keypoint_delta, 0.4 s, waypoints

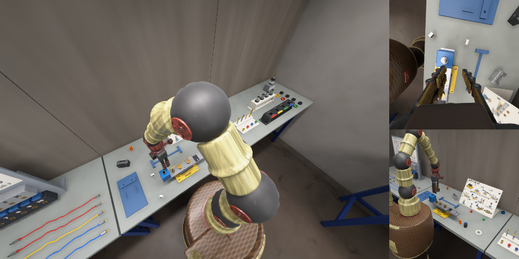R -195 765 346, -1 100 0, -71 -1 71, 45. Base. Camera 1823, 0 78 63, 100 0 0

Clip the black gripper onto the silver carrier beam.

R354533532493501480510501518 B500500500
